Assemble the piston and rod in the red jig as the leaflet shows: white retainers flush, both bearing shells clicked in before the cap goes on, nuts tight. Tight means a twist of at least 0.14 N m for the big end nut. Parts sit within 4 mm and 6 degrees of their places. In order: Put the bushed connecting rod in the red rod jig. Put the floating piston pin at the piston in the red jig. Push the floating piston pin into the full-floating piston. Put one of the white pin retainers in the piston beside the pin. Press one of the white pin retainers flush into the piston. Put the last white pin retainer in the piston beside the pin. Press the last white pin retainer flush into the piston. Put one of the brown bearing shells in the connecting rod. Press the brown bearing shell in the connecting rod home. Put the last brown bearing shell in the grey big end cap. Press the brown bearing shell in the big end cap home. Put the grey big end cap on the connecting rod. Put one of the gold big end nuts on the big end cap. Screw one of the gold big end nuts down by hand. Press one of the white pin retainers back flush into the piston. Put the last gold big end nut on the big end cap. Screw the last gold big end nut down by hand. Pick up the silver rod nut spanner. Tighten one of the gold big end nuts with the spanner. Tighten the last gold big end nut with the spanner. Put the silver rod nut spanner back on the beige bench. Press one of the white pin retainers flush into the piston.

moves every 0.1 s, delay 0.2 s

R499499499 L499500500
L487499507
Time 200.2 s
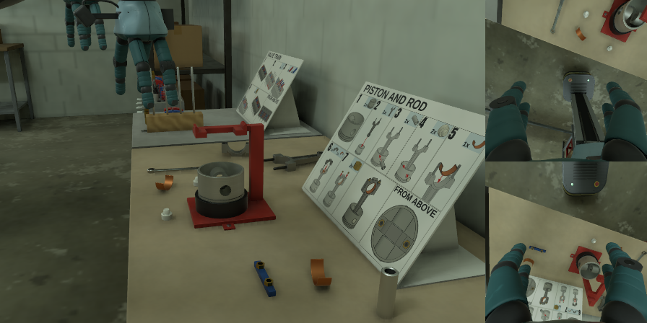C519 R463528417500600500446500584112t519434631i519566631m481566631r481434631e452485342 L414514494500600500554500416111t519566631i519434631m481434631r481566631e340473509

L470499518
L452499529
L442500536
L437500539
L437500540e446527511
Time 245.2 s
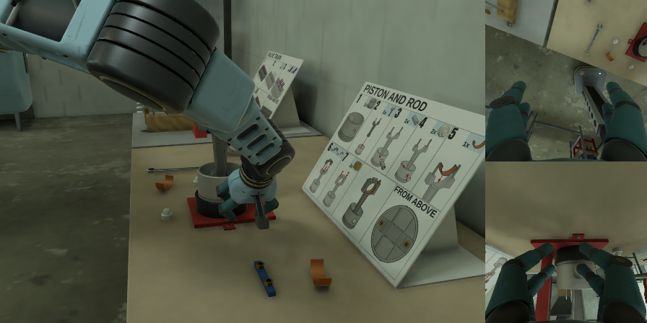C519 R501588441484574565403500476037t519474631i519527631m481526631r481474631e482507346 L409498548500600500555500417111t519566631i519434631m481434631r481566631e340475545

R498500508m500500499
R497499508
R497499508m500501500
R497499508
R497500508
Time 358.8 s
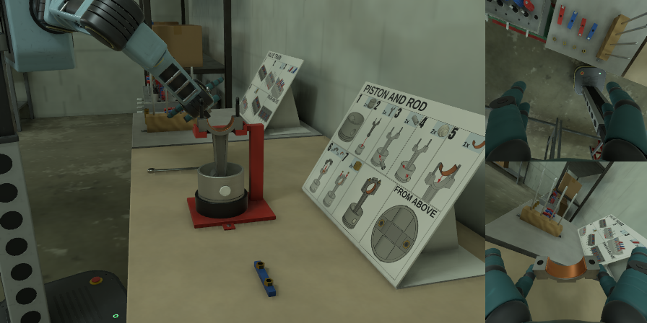C519 R462560567491520598574436520112t519408615i519592615m481551632r481449632e436501462 L377498679500600500556500417111t519566631i519434631m481434631r481566631e308475676

R431469501517484459500e477495486
R432470502518486459500
R435471502518487460500
R443475502517490465500
R455480501514492472500
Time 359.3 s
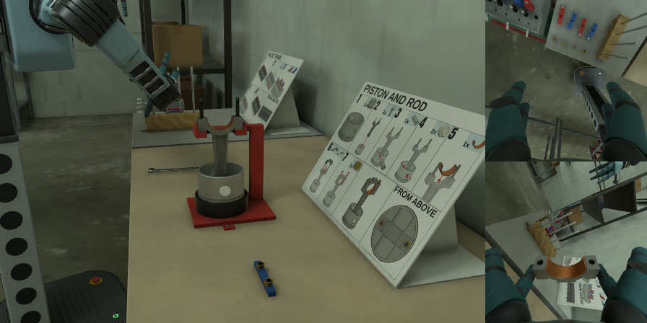C519 R438549567480508598531406514112t519408615i519592615m481551632r481448632e429499457 L377498679500600500556500417111t519566631i519434631m481434631r481566631e308475676

R471487501509494482500
R484493500
hold
R497499499501499499500
hold
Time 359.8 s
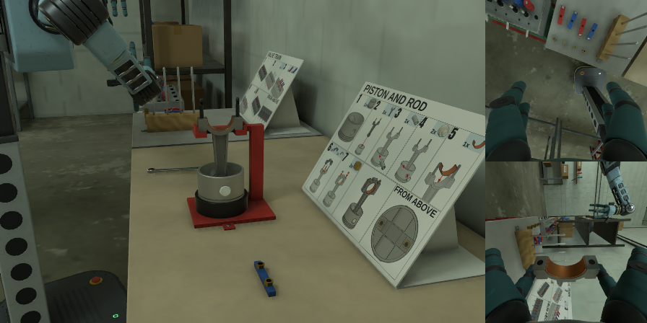C519 R424543568473500596501400501112t519408615i519592615m481551632r481448632e424498454 L377498679500600500556500417111t519566631i519434631m481434631r481566631e308475676

hold
hold
B500496499
B499490496
B498481493
B498474490
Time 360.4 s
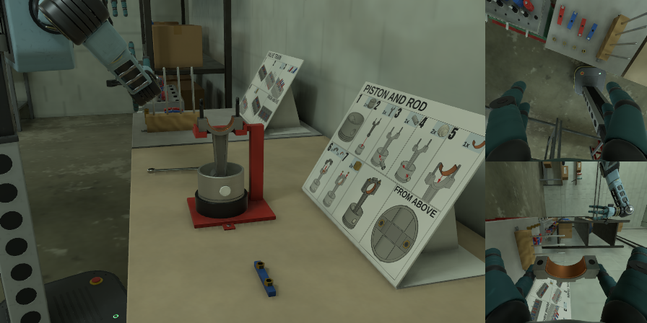C519 R424543567473500596501400500112t519408615i519592615m481551632r481448632e425498454 L377498679500600500555500417111t519566631i519434631m481434631r481566631e308475676

B498466487
B497459484
B496453482
B495447480
B495442478
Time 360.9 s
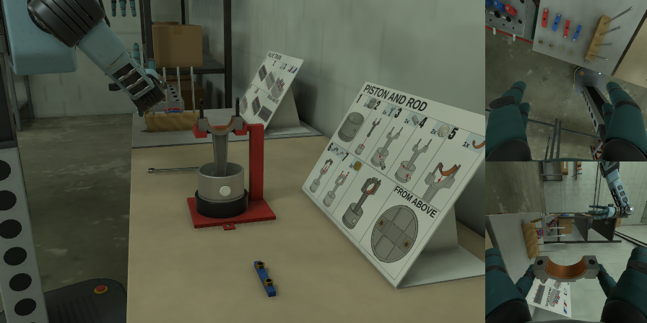C519 R433543549477500597501400500112t519408615i519592615m481551632r481448632e428498438 L391498662500600500552500414111t519566631i519434631m481434631r481566631e320475664

B495438477
B494434475
B493431474
B493429473
B494429473
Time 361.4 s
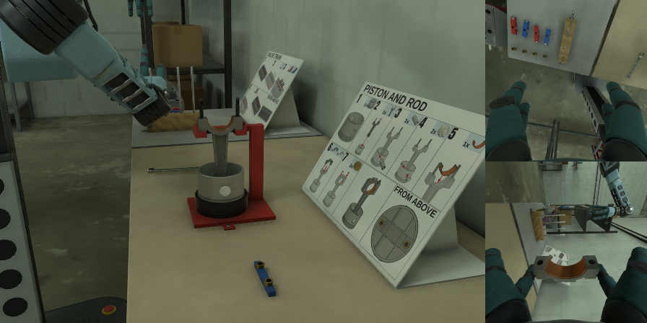C519 R447543513485500599501400500112t519408615i519592615m481551632r481448632e432498405 L414498630500600500544500410111t519566631i519434631m481434631r481566631e343475639

B494428473
B493429473
B493430473
B494433474
B494436476
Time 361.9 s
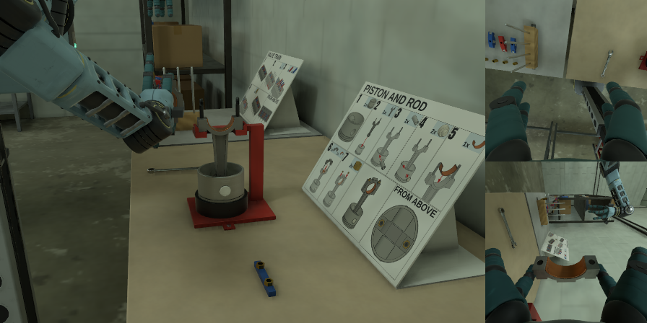C519 R459543470495500600501400500112t519408615i519592615m481551632r481448632e434498364 L439498589500600500535500406111t519566631i519434631m481434631r481566631e368475606

B495440478
B495445479
B496451481
B496457484
B497463486
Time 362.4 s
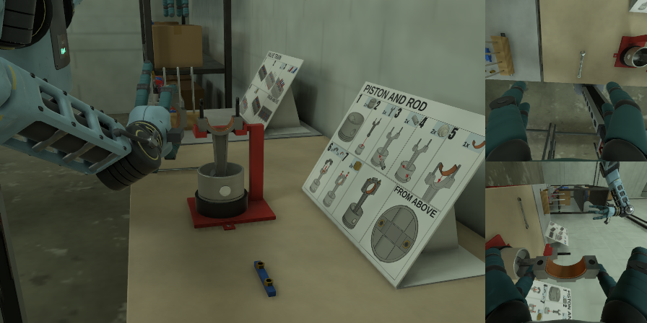C519 R466543432504500600501400500112t519408615i519592615m481551632r481448632e432498328 L456498553500600500527500404111t519566631i519434631m481434631r481566631e387475574

B498470489
B499478492
B499486495
hold
hold
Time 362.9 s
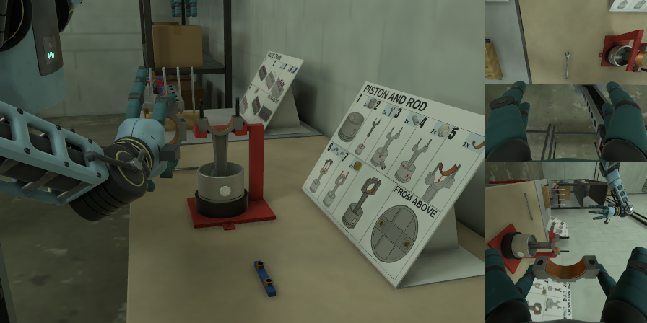C519 R469543412508500600501400500112t519408615i519592615m481551632r481448632e430498307 L463498533500600500523500403111t519566631i519434631m481434631r481566631e397475555

hold
hold
hold
hold
R502498506501499492500
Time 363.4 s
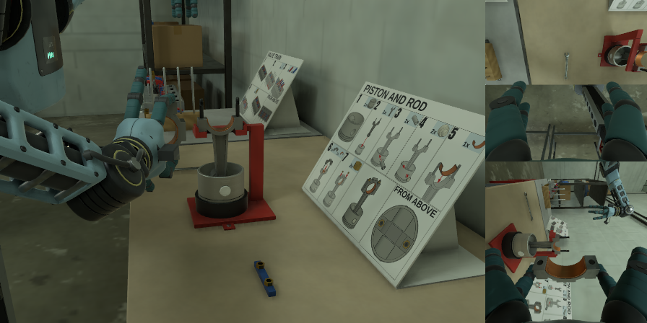C519 R468543413508500600501400500112t519408615i519592615m481551632r481448632e430498306 L463498534500600500523500403111t519566631i519434631m481434631r481566631e397475555

R506497516502497484500
R512495529505495472500
R517494538507494462500
R521493545509495455500
R522493549510496452500
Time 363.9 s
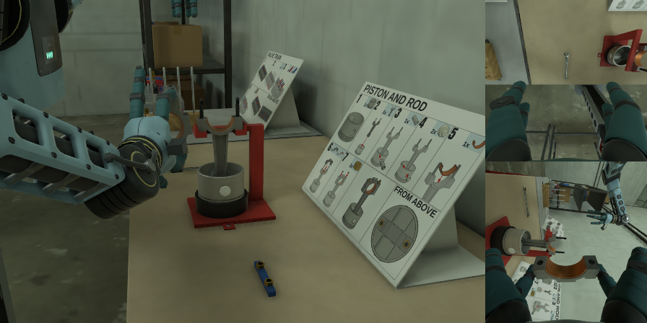C519 R471542420503494600478403495112t519408615i519592615m481551632r481448632e441501309 L463498534500600500523500403111t519566631i519434631m481434631r481566631e397475555

R523492551511498452500
R523492551513499452500
R523491551515501452500
R524491551516502453500
R524491552517503454500
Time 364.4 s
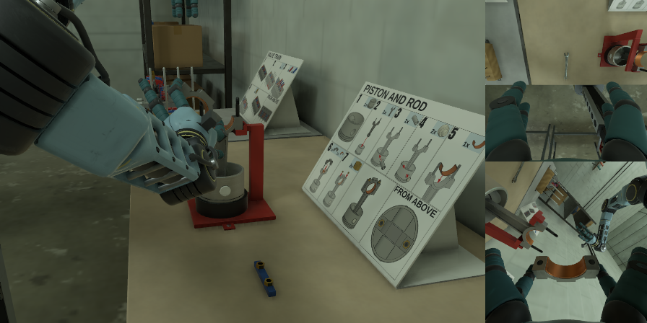C519 R479540437491482598430432481112t519408615i519592615m481551632r481448632e462507320 L463498534500600500523500403111t519566631i519434631m481434631r481566631e397475555

R523491552517505456500
R518495551516505462500
R512499548513505470500
R505503539509504481500
R501504529
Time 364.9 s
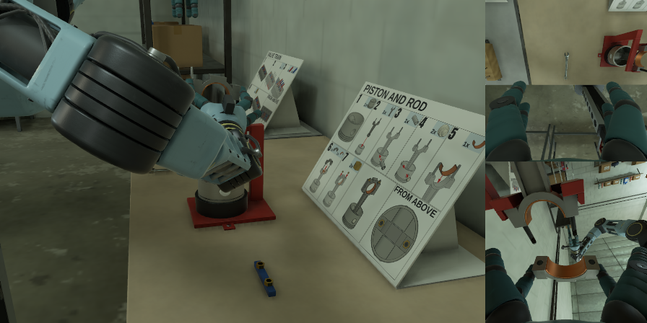C519 R487537457479469593404487474112t519408615i519592615m481551632r481448632e476518339 L463498534500600500523500403111t519566631i519434631m481434631r481566631e397475555

R499503517
hold
hold
hold
hold
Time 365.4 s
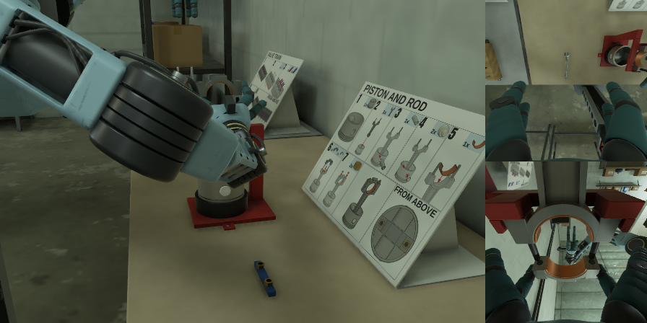C519 R488538466478466591403500476112t519408615i519592615m481551632r481449632e479524350 L463498534500600500523500403111t519566631i519434631m481434631r481566631e397475555

hold
hold
R498499498
hold
hold
R499499498
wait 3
R500500500501501500500
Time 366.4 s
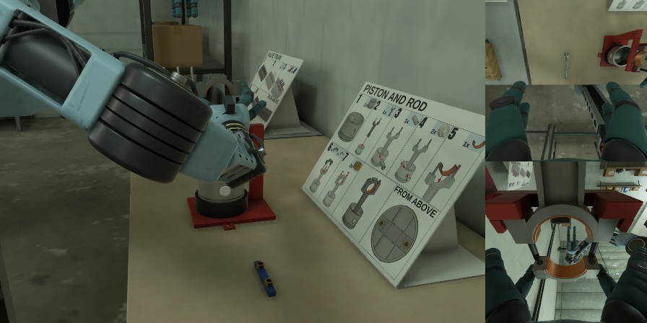C519 R488538466478466591403500477112t519408615i519592615m481551632r481449632e479524349 L463498534500600500523500403111t519566631i519434631m481434631r481566631e397475555

hold
R500502501502502501500
R500502500
R500504500
R500503499
R499504499
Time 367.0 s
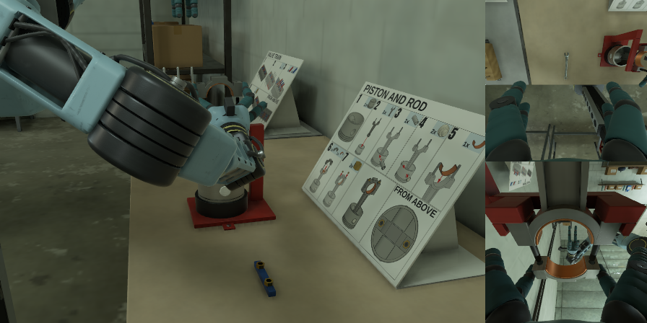C519 R489539466480464591402500478112t519408615i519592615m481551632r481449632e479525350 L463498534500600500523500403111t519566631i519434631m481434631r481566631e397475555

R499505499
R499506499
R499507499
R499507499
R499507499
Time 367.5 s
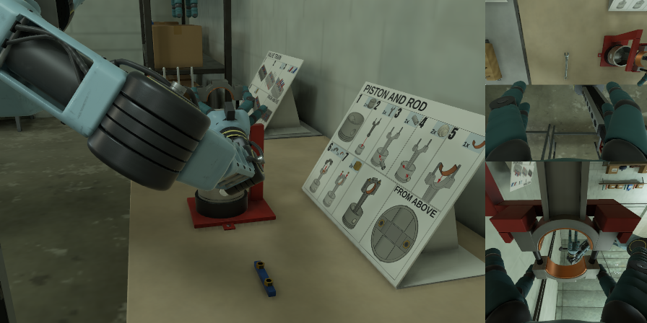C519 R489541466480464591402499478112t519408615i519592615m481551632r481449632e479527351 L463498534500600500523500403111t519566631i519434631m481434631r481566631e397475555

R499507499
R499507499
R499507499
R499507499
R499507499
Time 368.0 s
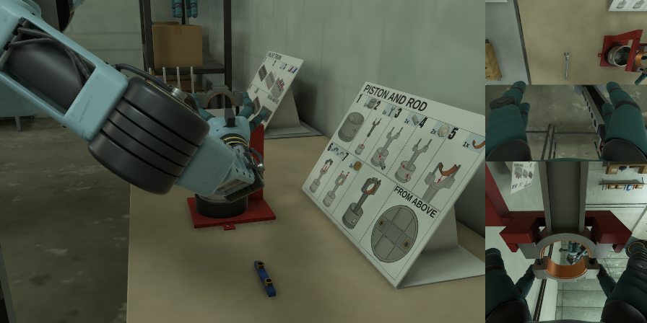C519 R489544466480464591402499478112t519408615i519592615m481551632r481449632e478528352 L463498534500600500523500403111t519566631i519434631m481434631r481566631e397475555

R499507499
R499507499
R499507498
R499507498
R499506499
